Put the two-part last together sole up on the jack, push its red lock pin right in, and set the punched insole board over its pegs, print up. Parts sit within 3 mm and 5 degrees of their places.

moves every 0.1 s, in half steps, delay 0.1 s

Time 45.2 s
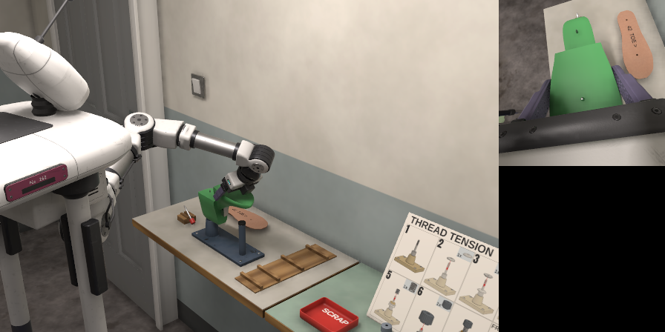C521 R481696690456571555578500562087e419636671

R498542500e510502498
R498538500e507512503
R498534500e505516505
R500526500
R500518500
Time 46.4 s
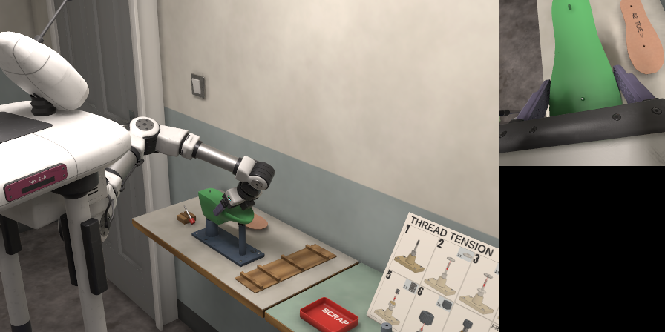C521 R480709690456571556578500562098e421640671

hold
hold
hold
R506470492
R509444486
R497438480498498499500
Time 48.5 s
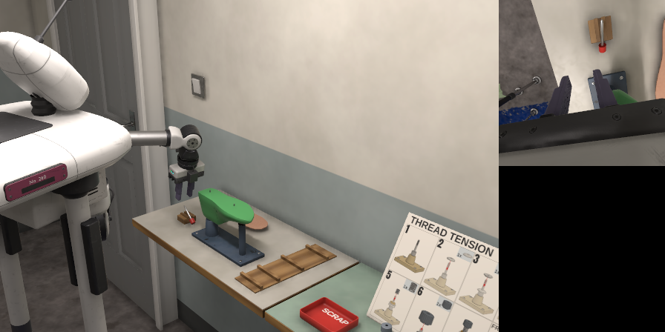C521 R442713721485597518578501563034e369649673

R524566550487504489500
R523554538489502490500
R515532521
hold
hold
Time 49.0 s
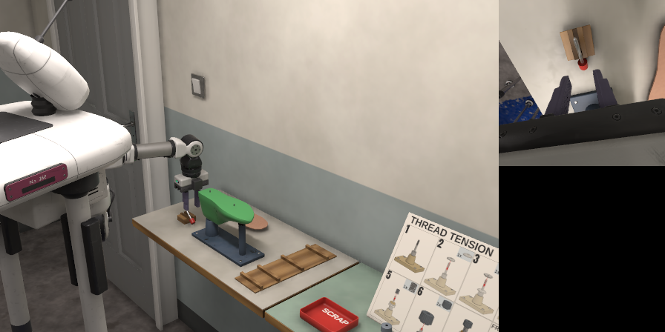C521 R447728733495600506580501561034e377662677

R502498500
hold
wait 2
R502498500
hold
hold
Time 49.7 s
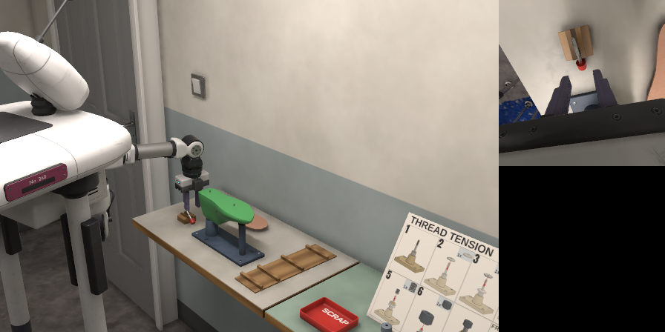C521 R447728733495600507580500561034e377662677

hold
R499522502
R499544502498502500500
R499552502
R498546500
R498534500
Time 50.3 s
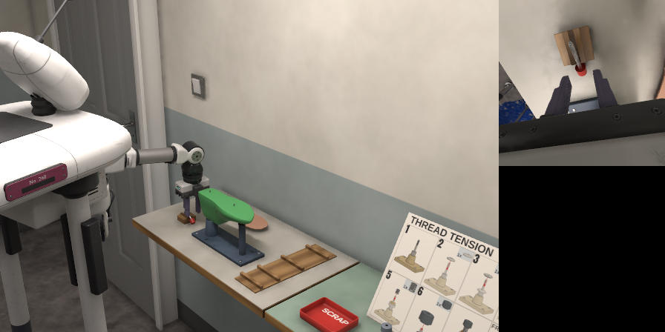C521 R447735734495600506580501560034e378666678

R498526500
R500522500
R500518500
R500510500
hold
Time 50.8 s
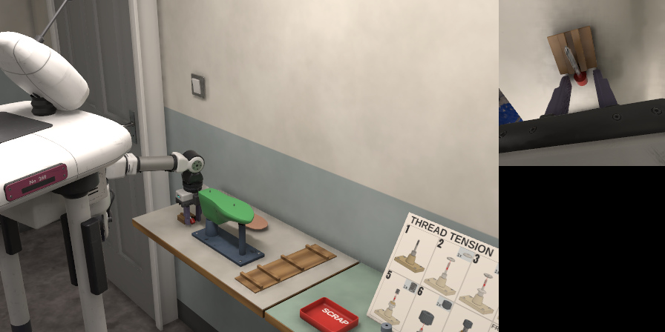C521 R447742734495600506580501560034e378669678

hold
R500500500500500500466
hold
hold
hold
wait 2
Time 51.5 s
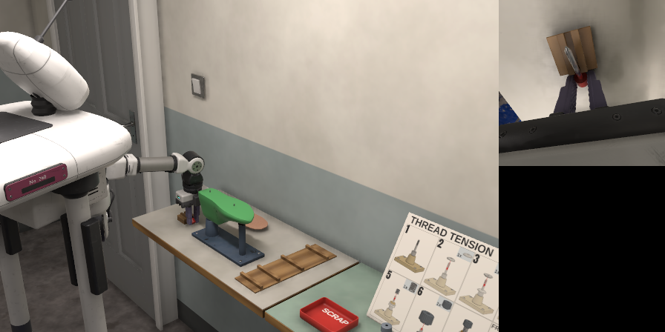C521 R447743734495600506580501560017e378669678

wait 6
R498500500
hold
hold
hold
R500474498
R497448495500502500500
R488430484496508501500
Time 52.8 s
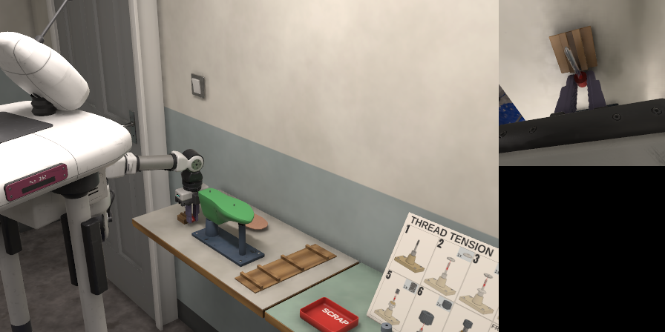C521 R446739734495600506580501560016e378668678

R479426470490516502500e476470493
R474424461484526504500
R474426451481532505500
R482428449481532505500
R492434448481534505500
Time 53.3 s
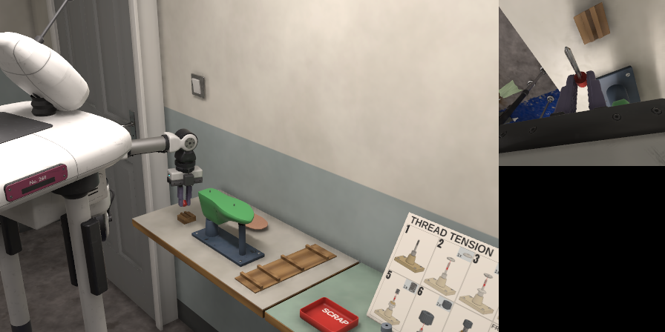C521 R441720724492600496590509542016e371659676

R504442450481534505500
R513450452480534503500
R520456454480534503500e525466500
R524460455480534503500e533458500
R533464455480534501500e539454499
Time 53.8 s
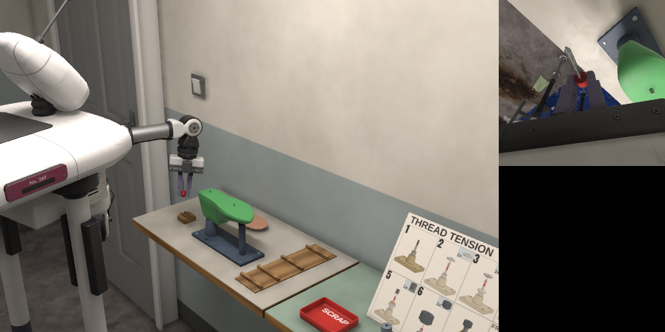C521 R443706711485597482598517509016e374651675

R535470459481534498500e539466501
R538476462481534498500
R540480462481534498500e547490505
R540484462482534500500e550484503
R539486464481534498500e548490503
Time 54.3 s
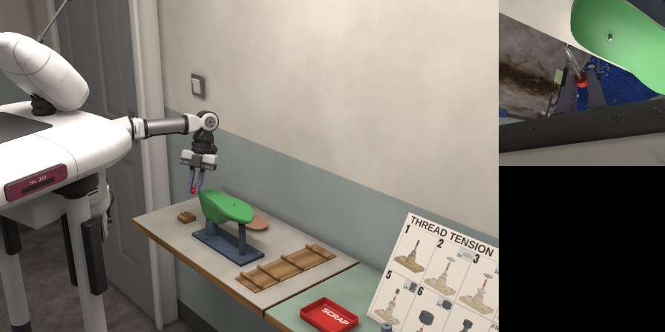C521 R453698700478593471596515475016e384644675

R537490466481534498500e548496503
R534494469481532498500e547490499
R530494470481532496500e543496500
R524496472481534496500e537504501
R518500471481534496500e533498498
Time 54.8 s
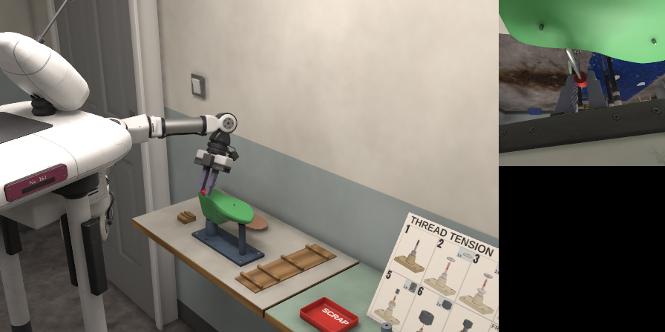C521 R462696691469588463583506445016e397641675

R512502472479532499500e530496497
R505502476479532499500e526498498
R499502480481530496500e519490495
R497502488489518498500e511488495
R499500496
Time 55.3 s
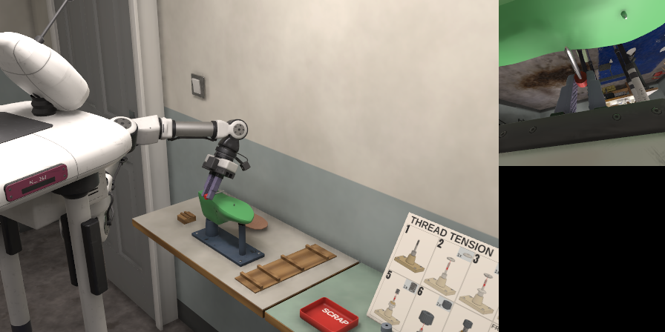C521 R464697685459581458564492423016e405641675

R500500498500502500500
R500500500
hold
R498500499
R479508482
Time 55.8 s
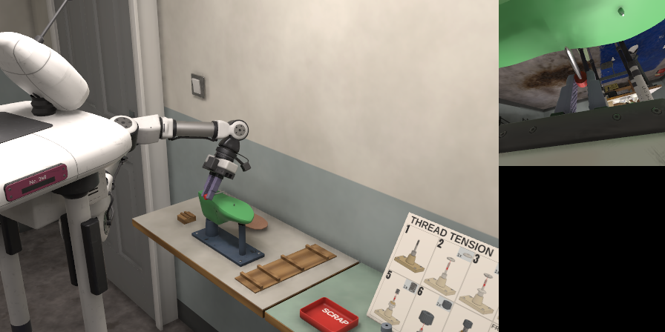C521 R464697685459581459562492422016e405640674

R460514468
R455522467498500500500
R465530473
R480542484
R490546492
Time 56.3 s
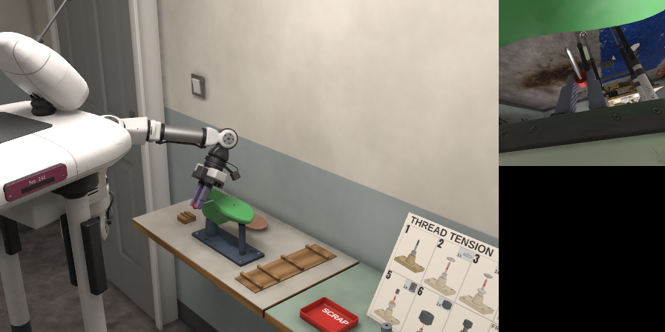C521 R455703678458581458562492422016e395639675

R498542499
R502534501
R507522504
R510512508
R513504511
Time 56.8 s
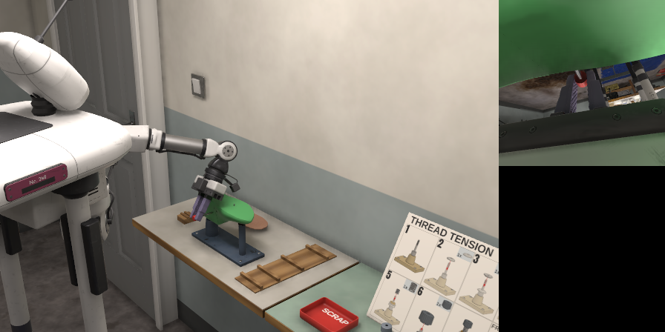C521 R455711678458581458562492422016e395644676

R513500511
R515500513
R517500512
R520500516
R521500518
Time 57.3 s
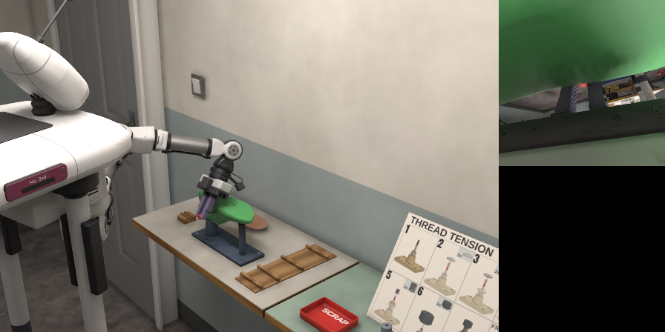C521 R459712681458581458562492422016e400646677

R513500511
hold
hold
R500500500500500498511
hold
R500500500500500500500
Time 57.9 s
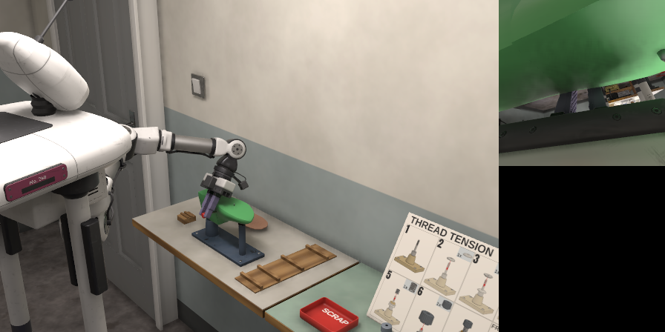C521 R461712683459581458562492422016e403647677

hold
hold
hold
R508500506510500489500
R515502511517498477500
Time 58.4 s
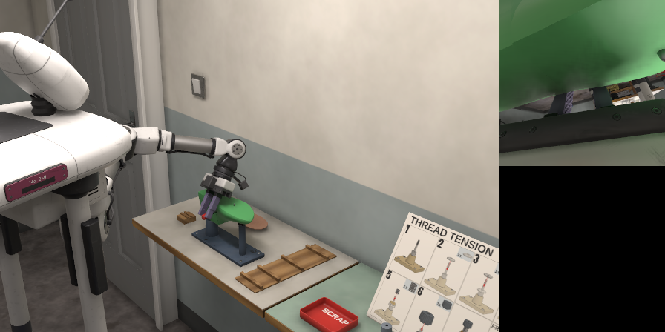C521 R462712683459581459562492422027e403647677

R513502511522496472500
R508504506523496474500
R500504500521496475500
R495502495520496473500
R490502492522498472500
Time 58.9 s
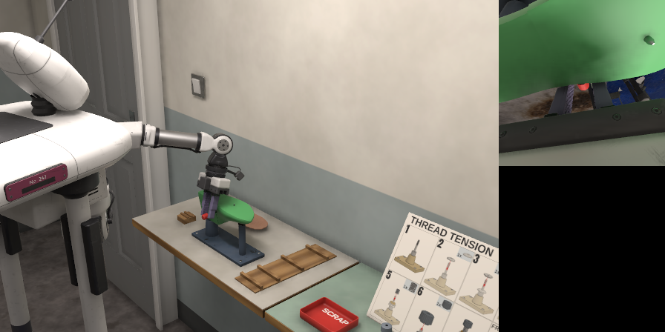C521 R464713685482595475562492422027e391642675

R488502491523498474500e422494484
R485502489521496475500e421514486
R487502489520496473500e422514482
R488500491520498473500e425506477
R488500491521498475500
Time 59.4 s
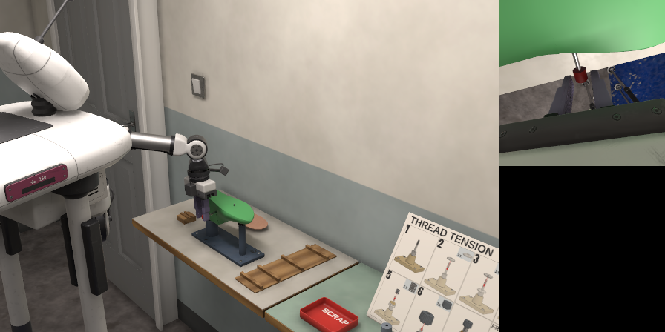C521 R460713682507600495562492422027e370642671

R488502491521496475500
R488502491519496475500
R492500494513498485500
R497500497505500495500
hold
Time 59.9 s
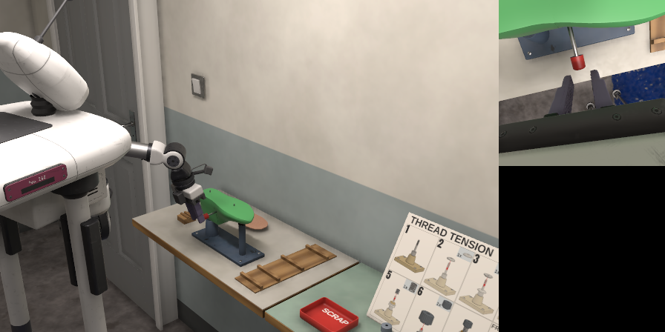C521 R457713680526596511562492422027e354642665

R500500500500500500473
R500500500
hold
hold
hold
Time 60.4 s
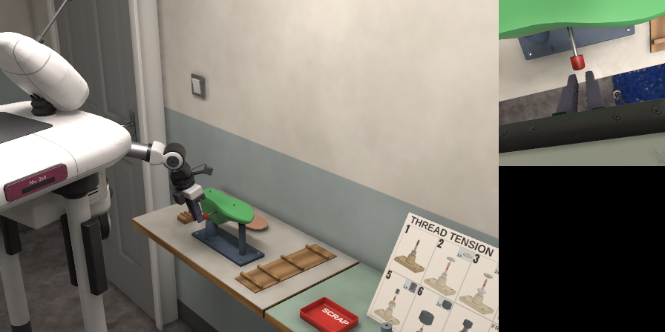C521 R457714680526596511562492422006e354642665

hold
hold
hold
R508500506
R515498511
R520496514
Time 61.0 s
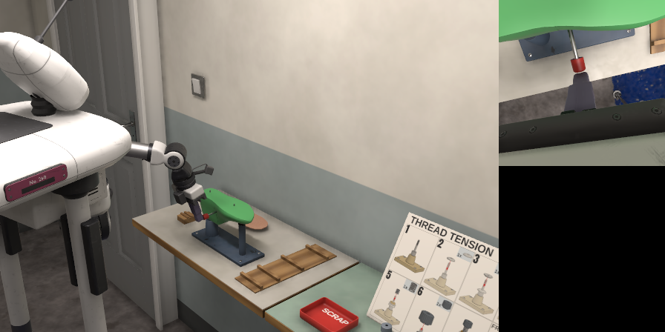C521 R459714681526596511562492422000e355642665

R518496516
R518496516
R518498514
R515498511
R511498510
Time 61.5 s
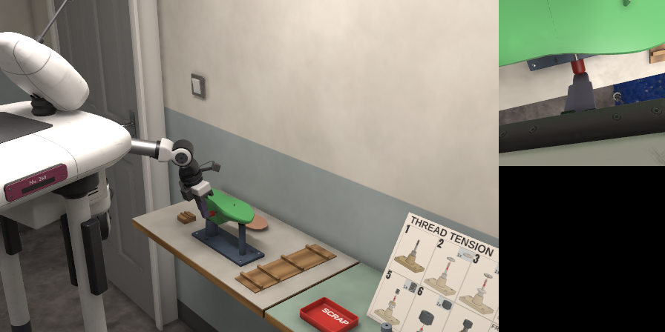C521 R464713685526596511562492422000e360643668

hold
R502500501
hold
hold
R489476496502496500500
R480450494502492500500
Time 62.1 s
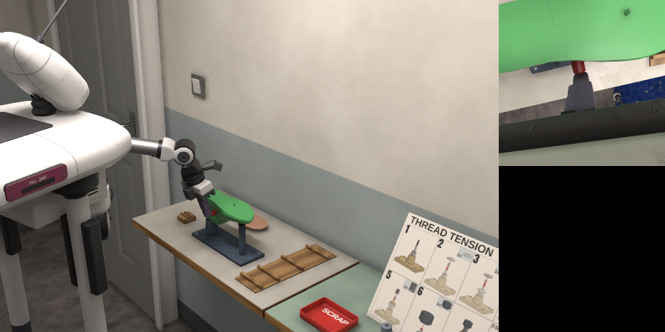C521 R464712685526596511562492422000e361643668

R483428506504484501500e484476483
R495420524509474502500e501488496
R510424543511466502500e519500510
R521438553508464500540e536490514
R530458559508462500540e552490519
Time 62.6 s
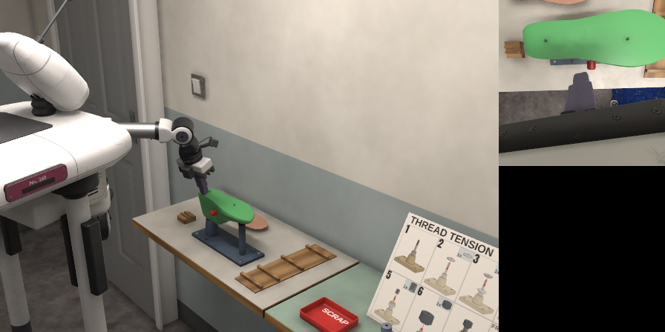C521 R463693691522595523578497437000e360638666

R538476563510462500540e562506526
R544496566508462500540e569512529
R547512569508460500540e573504524
R547522569508460500540
R547530569508462500540
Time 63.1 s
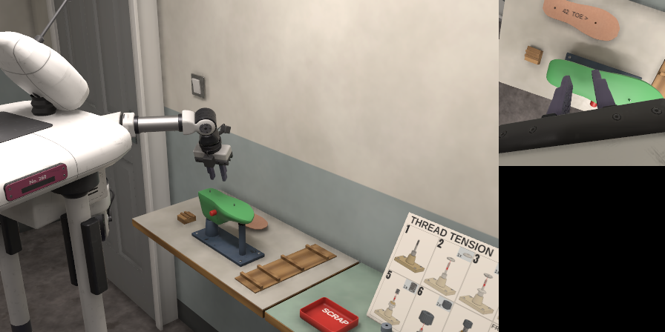C521 R474690709511593535595500469038e377639672

R547538569508462500535
R545544567508462498500
R540548565510462498500
R534550564510462500500
R529552563508462500500
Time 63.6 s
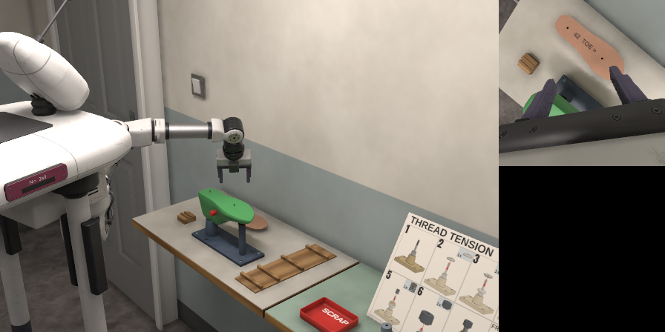C521 R486700726498590543600500504080e398643676

R523552560506462501500
R515552556509462502500
R509548553509462504500
R499546549509462504500
R490542545509462502500
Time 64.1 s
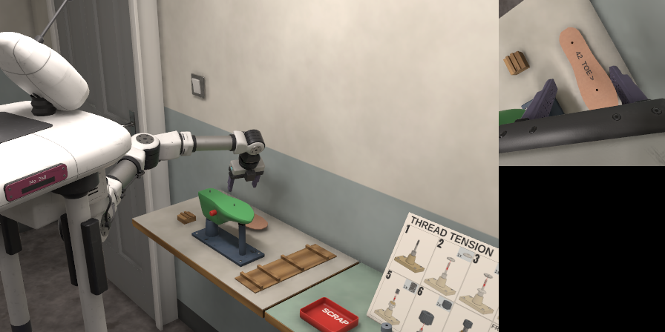C521 R491713742480587545592500539080e420653675

R481538541509462504500
R475530535508466506500
R484518518505480503500
hold
hold
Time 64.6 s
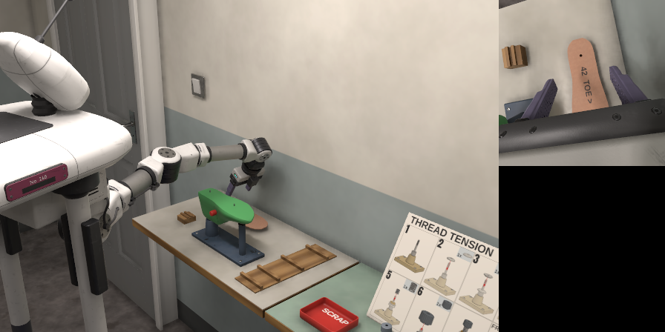C521 R487720750466584543578500563080e435663670

hold
R494526510
R487552515
R486564518
R488560517500500502500
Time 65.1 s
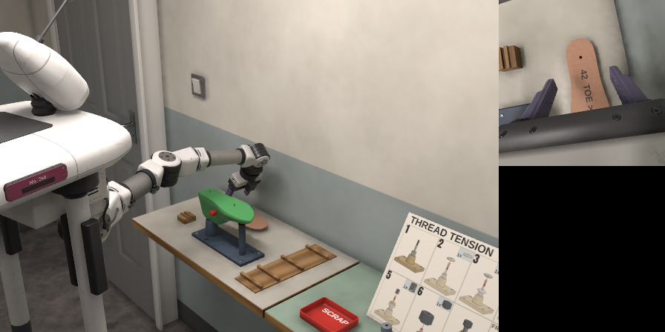C521 R485727752466584543578500563080e435666671

R491548512
R494538508
R495530505
R499524502
R500514502
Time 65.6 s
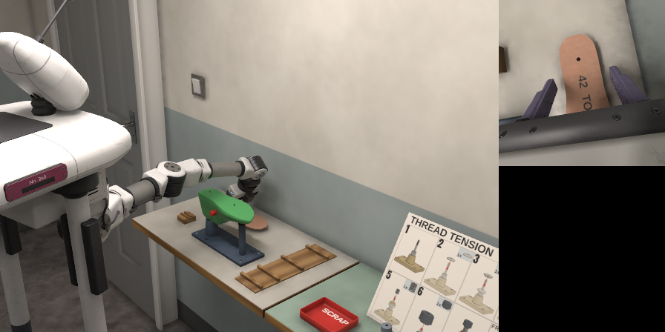C521 R483739755465583543578500563080e438674669

hold
hold
R498498500500500500496
R498500500
hold
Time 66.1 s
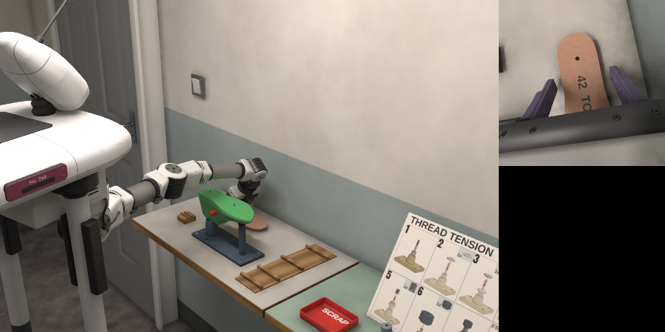C521 R483740755465583543578500562080e439675668

hold
R502500500500500500496
hold
R500500500500500500496
hold
